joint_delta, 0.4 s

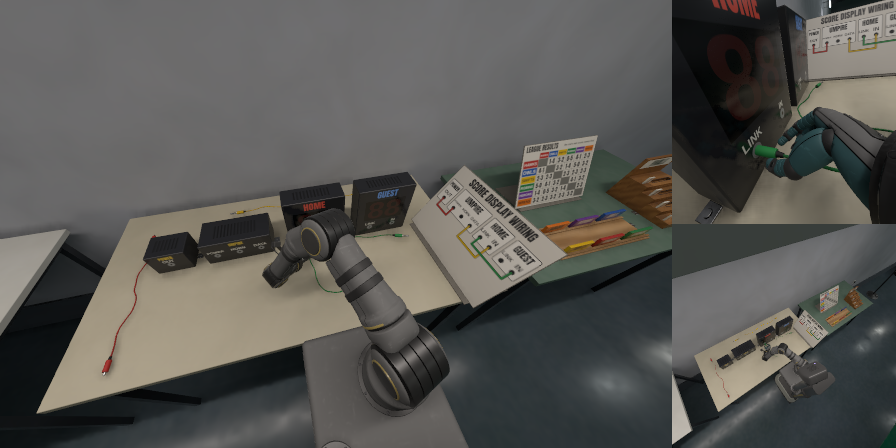R joints -19 61 20 99 80 -74 39, 533 127 50, 81 -2 -59, -1 -100 1, 13, tips 13 21 104, 13 58 106, 5 36 62. Torso joints 589. Base. Head -14 49. Camera 15 141 758, 64 -16 -76, -24 -97 0

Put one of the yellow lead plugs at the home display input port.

R494488506534504489523501t500499500i500500500m500500500 B500500500 E501500
